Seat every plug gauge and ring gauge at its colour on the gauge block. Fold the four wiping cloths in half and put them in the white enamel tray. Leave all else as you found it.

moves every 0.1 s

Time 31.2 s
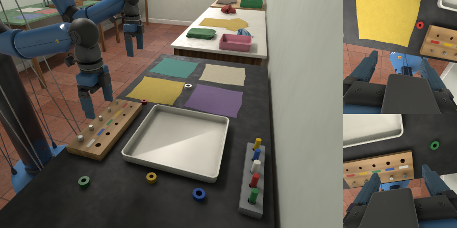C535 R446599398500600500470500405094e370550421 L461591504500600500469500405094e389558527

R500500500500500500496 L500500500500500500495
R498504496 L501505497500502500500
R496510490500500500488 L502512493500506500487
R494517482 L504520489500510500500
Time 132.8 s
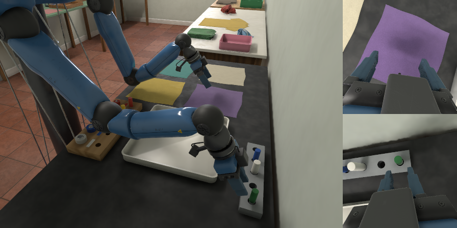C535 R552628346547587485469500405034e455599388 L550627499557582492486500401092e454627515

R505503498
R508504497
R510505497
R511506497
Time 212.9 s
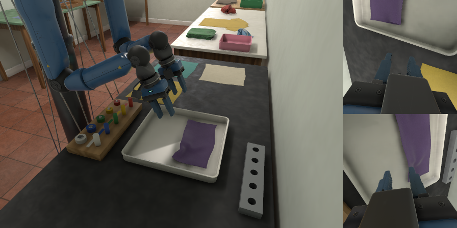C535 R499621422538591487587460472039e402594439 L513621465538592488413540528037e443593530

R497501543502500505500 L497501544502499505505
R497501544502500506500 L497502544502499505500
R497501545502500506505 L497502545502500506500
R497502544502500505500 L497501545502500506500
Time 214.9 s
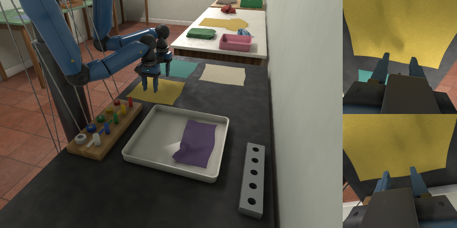C535 R477636494500600499595499470044e413593449 L491636538500600500405500530046e413592544

hold
hold
R500502500 L501503500
R500506499 L501506500
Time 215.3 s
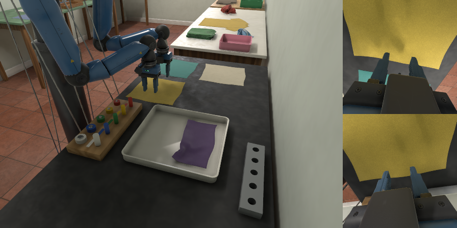C535 R477637494500600500596500471044e413593449 L491637538500600500405500530046e413592544

R500509499 L500509500
R500511499 L500511499500500499500
R499512499 L501512499
R499512499 L501512499
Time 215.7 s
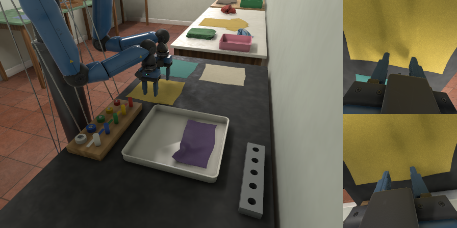C535 R477642493500600500596500471044e412593449 L492642537500600500405500530046e412592544

R500512499 L500512499
R500512499 L500512499
R500509500 L500509500
R500506500 L500506500
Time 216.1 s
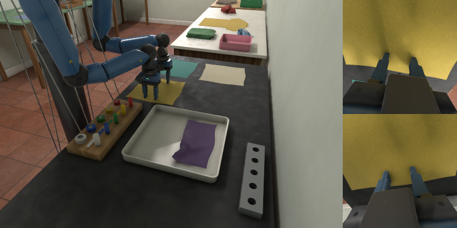C535 R477646493500600500596500471044e412593448 L492646537500600500405500530046e412592544

hold
L500502500
R500502500500501501500
hold
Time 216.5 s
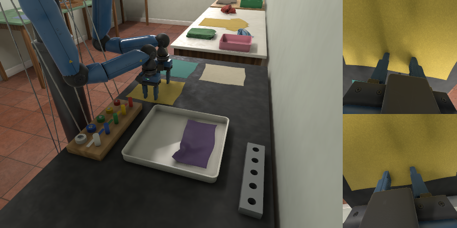C535 R477646493500600500595500470044e412593448 L492646537500600500405500530046e412592544

R500502500500500500500
R500502500500500500495 L500502500500500500493
hold
R500502500500500500495 L500502500500500500493
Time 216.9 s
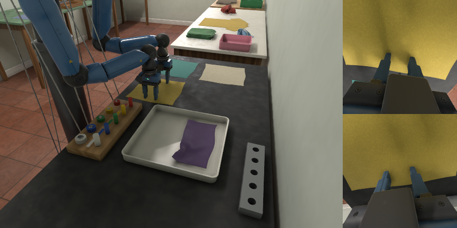C535 R477646493500600500595500470044e412593448 L492646537500600501405500530040e412592544

hold
hold
hold
R500502500500500500492 L500502500500500500493
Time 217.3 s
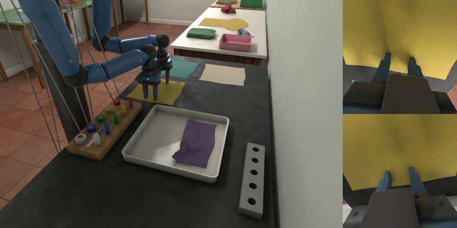C535 R477646493500600500595500470040e412593448 L492646537500600501405500530034e412592544

hold
hold
hold
hold
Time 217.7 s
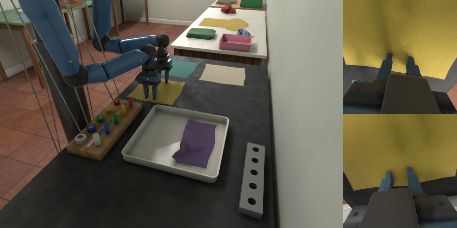C535 R477646493500600500595500470032e412593448 L491646537500600501405500530033e412592544

hold
R500502500500500500493 L501502500500499500492
hold
hold
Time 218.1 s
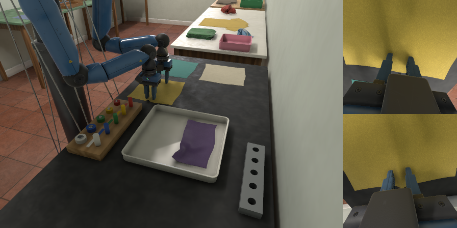C535 R477646493500600500595500470026e412593448 L492646537500600501404500529031e412592544

hold
hold
hold
R500502500500500501492 L500502500500500500493
hold
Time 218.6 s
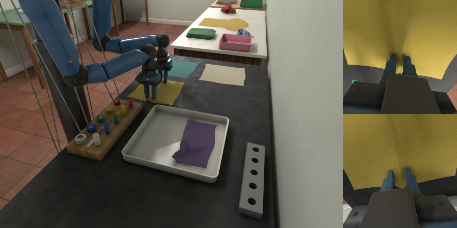C535 R477646493500600500595500470026e412593448 L492646537500600501404500529019e412592544

hold
hold
hold
hold
R500502500500500500493 L500502500499500500492
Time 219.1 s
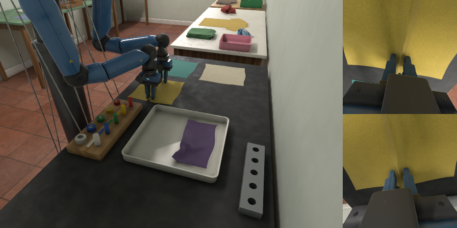C535 R477646493500600500595500470018e412593448 L492646537500600501404500529019e412592544

hold
L500502500500500500500
hold
hold
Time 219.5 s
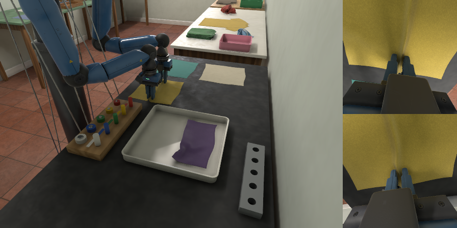C535 R478646493500600500595500470012e412593448 L491646537500600500404500529012e412592544

hold
R499502499500500500494 L501502500500500500494
R499502499500500500494 L501502500500500500494
R499502500500500501494
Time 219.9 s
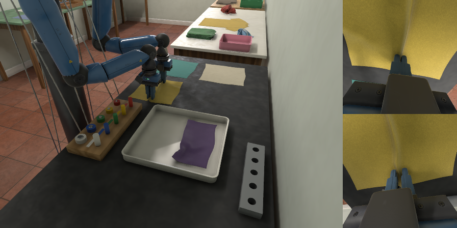C535 R477646493500600500595500470012e412593448 L492646537500600500404500529003e412592544

hold
R500502499
R500502499500500500495
hold
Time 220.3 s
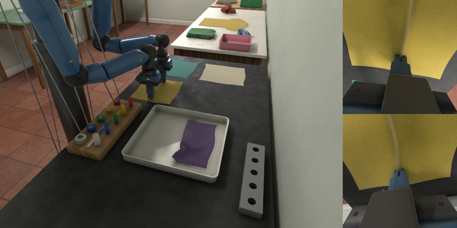C535 R477646493500600500595500470002e412593448 L492646537500600500404500529003e412592544

hold
hold
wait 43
R500495499 L500495501
R501487499499499500500 L500487500
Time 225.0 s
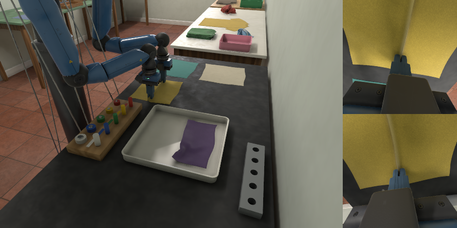C535 R477645493500600500595500470002e412593448 L492645537500600500404500529003e412592544

R502479498499499497500 L501479499499501497500
R503474496498500494500 L503474497497501494500
R505469493496500491500 L504469494496500491500
R507464491496500488500 L507464491496500489500
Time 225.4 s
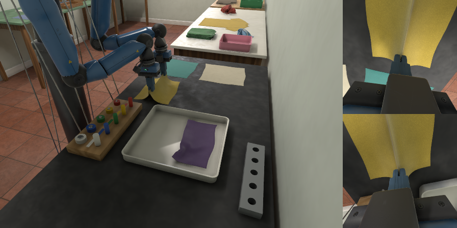C535 R480632491511599496595488471002e411593448 L493632535511599496405512530003e409591544

R509466491496500487500 L510466490496501488500
R511470491495501488500 L512470491497501488500
R514474490496501491500 L515474491497500490500
R518476490498500493500 L518476490497500493500
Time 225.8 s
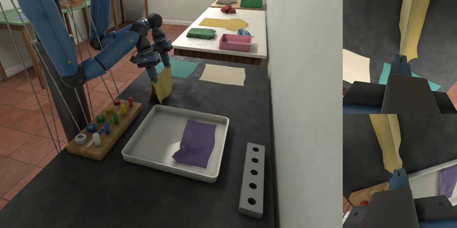C535 R485619487527596491591472471002e410593448 L499619531527596491409529529003e408591545

R521479489498500495500 L521479489499500496500
R523481488 L523481489499500497500
R525482488499500498500 L525482488499500497500
R526483488499500497500 L525483487499500498500
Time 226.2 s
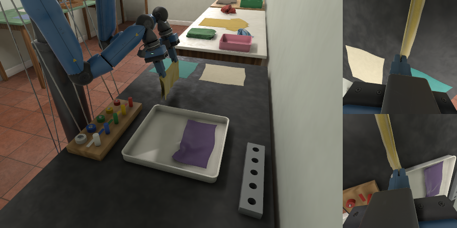C535 R495611482531595490590467472002e416592450 L510611526532594490410533529003e420593545

R523486485499500497500 L524486486499500498500
R521488482499500498500 L521488483499500498500
R518491479 L518491479
R515494476 L516494476
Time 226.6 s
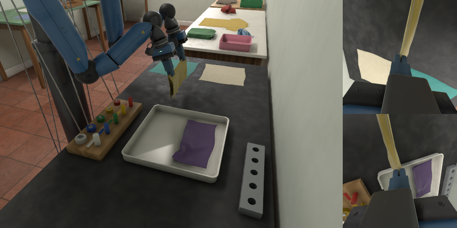C535 R504606473533594489589465472002e422591451 L519606517533594489411535529003e433594542

R513496473 L513496473
R512498471 L511498471
R511500470 L511500470
R510500469 L511500470500500500500
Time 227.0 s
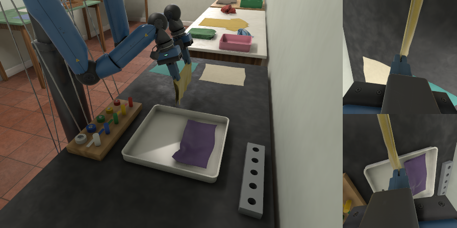C535 R510605460533594489589465472002e424590448 L524605504533594489411535529003e442594539

R510500469 L510499469
R510500469 L510499469500500500500
R510500469 L510500470
R509500470500500500500 L509500470500500501500
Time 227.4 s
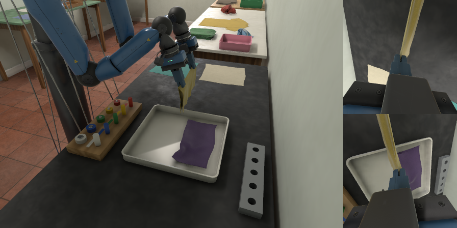C535 R514606447533594489590465472002e426590444 L528606491533594489411534529003e450592533

R506499470500500501500 L506500470
R502500469 L503500469
R499500469 L499500469
R495501469 L495500469500500500500
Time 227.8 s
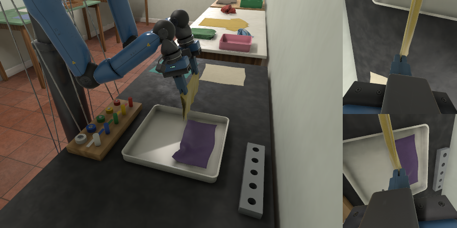C535 R515606433532594490590466472002e427590440 L529606477532594490410534529003e455590526

R493501469 L492501469500500501500
R491501469500501501500 L491501469
R491501469 L491501469
R491501469500500501500 L491501469
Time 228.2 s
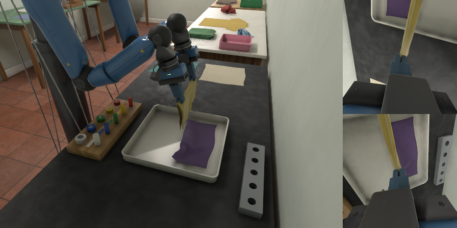C535 R512606419531595490590467471002e425590436 L526606463531594490410533529003e457588520

R491501469 L491501469500501501500
R491501469 L491501469
R491501469 L491500469500500501500
R491501469500500501500 L491501470
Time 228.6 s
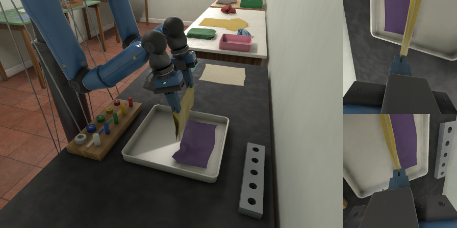C535 R508607405530595490590468471002e424591433 L522607449530595490410532529003e458585512

R492501471 L492501472
R493500475 L493501475500500501500
R494500481 L494500481
R496500487 L496499486
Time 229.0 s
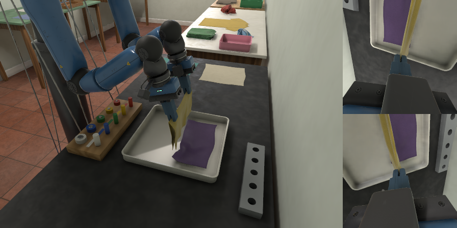C535 R505607395530595490591469471002e424590429 L519607439529595491409531529003e459582505

R498500493 L498500493
hold
hold
hold
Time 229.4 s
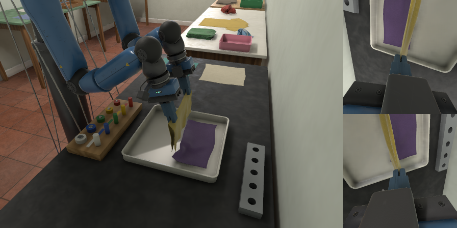C535 R505607394530595490591469472002e424590429 L519607438529595490409531529003e459581504

hold
hold
R500503501 L500503500
R500507501 L499507501
R499511501 L499510501
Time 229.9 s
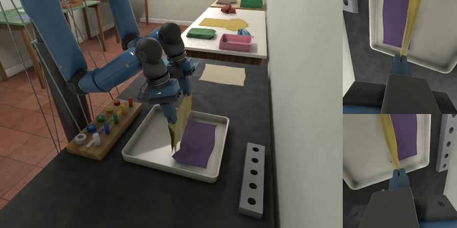C535 R505609394529595490591469471002e423590429 L519609438529595490409531529003e459582505

R498513501501501500500 L498513501
R497513502 L496514501
R496512502500500500500 L495513502500500499500
R493512502 L494511502
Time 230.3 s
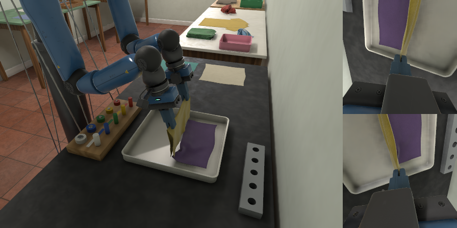C535 R503615395529595491591470471002e420591430 L517615438530595490410531529003e457583507

R491511503499500499500 L492510503500500499500
R491510503 L491511504
R491510503500500499500 L490511504499500499500
R491510503500500498500 L490510503499500498500
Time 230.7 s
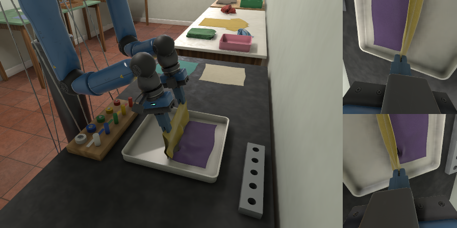C535 R500620396530595490590468471002e414593433 L513620440531595490410532529003e454586510

R491511503499500497500 L491510503499500497500
R490511503499500497500 L491510503
R490510503499500497500 L491510503499500498500
R491510503499500497500 L491511503499500497500
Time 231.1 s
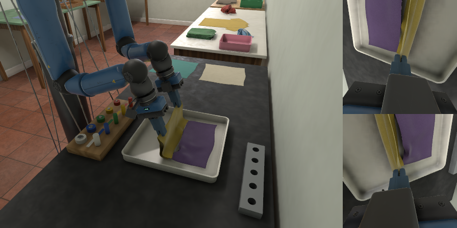C535 R495625397534593489589464471002e407594436 L509625441534593489411536529003e450588514

R492510504499500498500 L491511503499500497500
R491510503499500498500 L491510503500500497500
R491510503499500497500 L491510503500500497500
R491511503 L490511503
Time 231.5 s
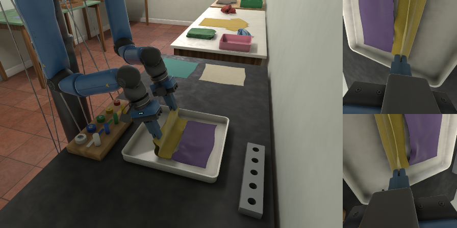C535 R492629398538592488587461472002e400594440 L505629442539592488413540528003e446590518

R491511503500500499500 L491510503499500499500
R491511503500500499500 L491511503
R491511503 L491511503
R491511503 L491511503
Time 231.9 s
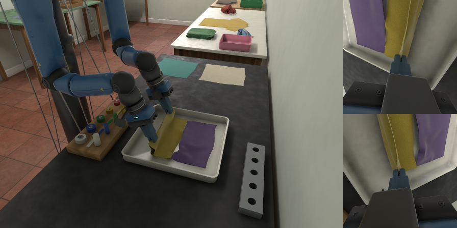C535 R488634400539591488587459472002e394594442 L501634443539591488413541528003e443591522

R490511503499500499500 L491511503
R490511503 L491511503500500499500
R490511504 L490511504
R490509504 L489510504
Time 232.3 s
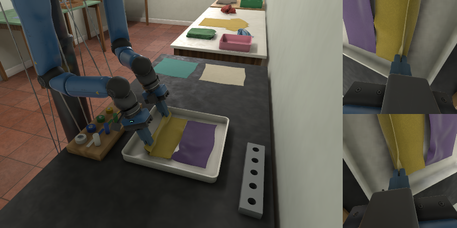C535 R483639401539591487587458472002e389593445 L497639445540591488414542528003e441592525

R490509504 L490509503
R490507503 L490507503
R490506503 L491506504
R493504502 L493504503
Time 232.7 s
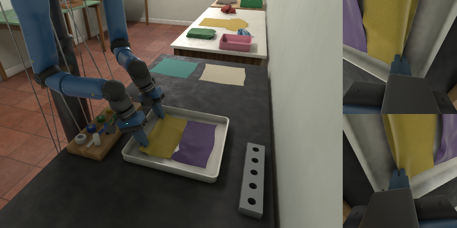C535 R479643403539591487587458472002e385593447 L493643446540591488414542528003e439593527

R495503502 L494503501
R497501501
hold
L500500501
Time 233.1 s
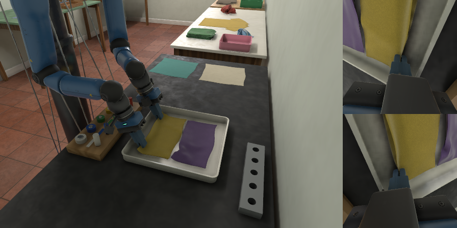C535 R477644403539591487587459472002e384592448 L491644447540591488414542528003e439593528

hold
hold
hold
R500500500500500500518 L500499500499500500517
hold
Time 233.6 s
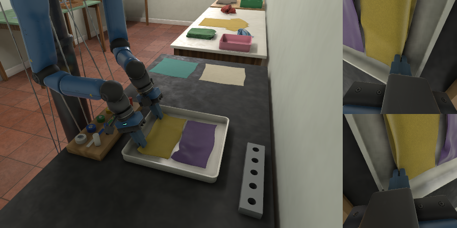C535 R477644403539591487587459472002e384592448 L491643447540591487414542528003e438593529

L500500500
hold
hold
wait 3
R498497501 L498497500
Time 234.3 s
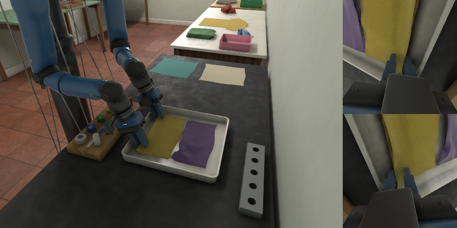C535 R477644403539591487587459472020e384592448 L491643447540591487414542528020e438593529

R497494501500500500504 L497494501500500500505
R496491501 L495491502
R494489502500500500507 L495489502500500500507
R494488502 L495488502
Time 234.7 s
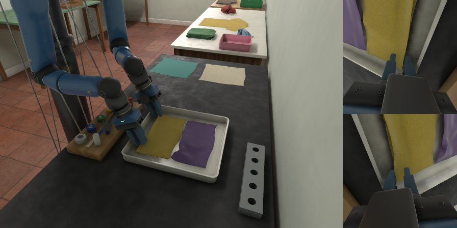C535 R476640404540591487587458472021e382592449 L490640447540591487414542528020e438593530

R494488502500500500508 L494488502501500500509
R495488502 L494488501
R496488501 L495489501500500500500
R496491501 L497491501
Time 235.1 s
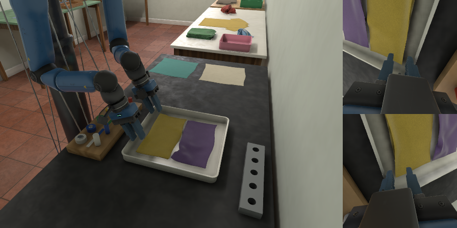C535 R473635404540591487587458472029e381592450 L487635448540591487414542528029e437593530

R497494501 L498494501
hold
hold
hold
hold
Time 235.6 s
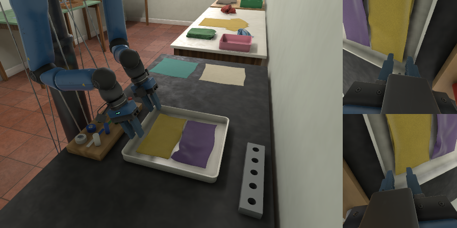C535 R473633405540591487587458472029e380591450 L487633448540591487414542528029e437593530

R506491502 L506492502
R513483505500500500503 L513484506500500500503
R523483514501500502500 L522482514501500502500
R531485523502500504504 L530484522501500504504
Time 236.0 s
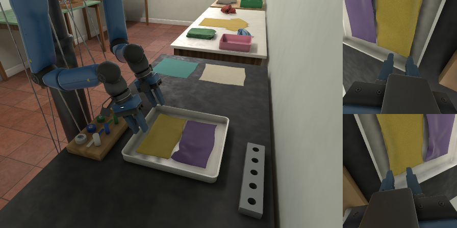C535 R478628408539591487587459472032e384593446 L492628451539591488413541528029e438593530

R535488527502500505500 L535488527501500505500
R535491529502499505500 L535491530502500505506
R535492531502499505500 L534492531502499505500
R534492531502500505503 L534492531502499505500
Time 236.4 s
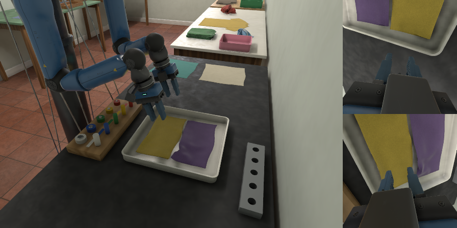C535 R494623421531594490590467472033e401594440 L507623464531594489410533529035e442593530

R534492530502500505500 L534493531502500505500
R534492530502499505500 L533493530502500505503
R535492530502499505500 L534492530502499505500
R535492530502499505503 L534492531502499505500
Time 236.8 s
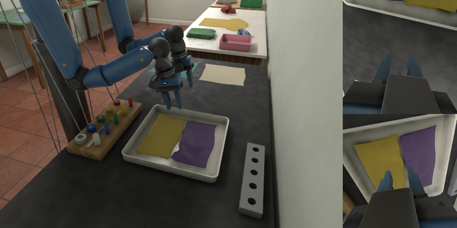C535 R509620434524597492592475471036e420592440 L522620478524597492408525529038e450592529

R534492530502499505500 L534493531502499505500
R534492530502500505500 L534492531502500505503
R534492530502500505500 L534492530502500505500
R534492531502500505503 L534492530502499505500
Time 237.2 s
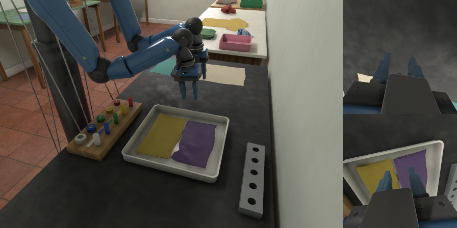C535 R522617446517598494594482471039e440585444 L536617490516598494406517529041e462588528

R534492531502499505500 L533492530502499505500
R534491530502499505500 L533492530502500505503
R534491530502500505500 L534492531502500505500
R534491530502500504503 L533491530502499504500
